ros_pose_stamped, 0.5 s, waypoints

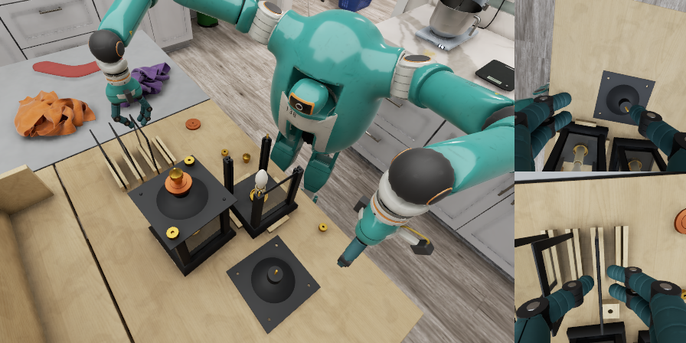R 482 -405 173, 0 0 -100, -94 34 0, 15, tips 0 -16 145, 12 16 147, -12 17 146. L 537 280 267, 0 0 -100, 98 -20 0, 64, tips 0 42 146, 12 -40 147, -12 -40 147. Base. Camera 827 197 770, -53 -27 -80, -53 85 7
right_pose: {position: {x: 0.4820, y: -0.4050, z: 0.1727}, orientation: {x: -0.574, y: 0.819, z: -0.001, w: 0.002}}
right_gripper: {position: 0.0148}
right_thumb: {thumb_x: 0.0000, thumb_y: -0.0157, thumb_z: 0.1454}
right_index: {index_x: 0.0115, index_y: 0.0155, index_z: 0.1467}
right_middle: {middle_x: -0.0115, middle_y: 0.0169, middle_z: 0.1462}
left_pose: {position: {x: 0.5367, y: 0.2803, z: 0.2670}, orientation: {x: -0.776, y: -0.631, z: -0.001, w: 0.000}}
left_gripper: {position: 0.0644}
left_thumb: {thumb_x: 0.0000, thumb_y: 0.0417, thumb_z: 0.1457}
left_index: {index_x: 0.0115, index_y: -0.0398, index_z: 0.1468}
left_middle: {middle_x: -0.0115, middle_y: -0.0398, middle_z: 0.1468}
base: {forward: 0.0000, left: 0.0000, turn_left: 0.000}

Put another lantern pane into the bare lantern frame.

right_pose: {position: {x: 0.4820, y: -0.4050, z: 0.1687}, orientation: {x: -0.574, y: 0.819, z: 0.001, w: 0.000}}
right_gripper: {position: 0.0000}
right_thumb: {thumb_x: 0.0000, thumb_y: -0.0062, thumb_z: 0.1455}
right_index: {index_x: 0.0115, index_y: 0.0063, index_z: 0.1468}
right_middle: {middle_x: -0.0115, middle_y: 0.0095, middle_z: 0.1463}
left_pose: {position: {x: 0.5363, y: 0.2806, z: 0.2669}, orientation: {x: -0.777, y: -0.630, z: -0.003, w: 0.000}}
left_gripper: {position: 0.0645}
left_thumb: {thumb_x: 0.0000, thumb_y: 0.0414, thumb_z: 0.1457}
left_index: {index_x: 0.0115, index_y: -0.0400, index_z: 0.1469}
left_middle: {middle_x: -0.0115, middle_y: -0.0400, middle_z: 0.1469}
base: {forward: 0.0000, left: 0.0001, turn_left: 0.000}
